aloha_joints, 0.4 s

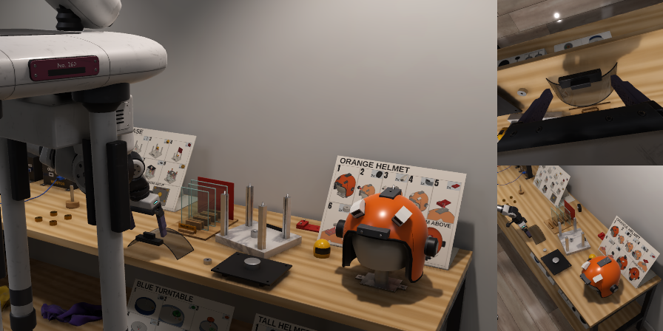R joints -95 99 111 125 105 55 140, 609 233 89, 28 2 -96, -10 99 0, 110. Torso joints 676. Base. Camera -626 -981 752, 80 55 -26, 57 -82 2
[-1.665, 1.728, 1.929, 2.186, 1.839, 0.963, 2.438, 1.00, 0.676, 0.000, 0.000, 0.000]

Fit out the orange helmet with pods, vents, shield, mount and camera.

[-1.623, 1.680, 1.988, 2.136, 1.909, 0.939, 2.426, 1.00, 0.676, 0.000, 0.000, 0.000]
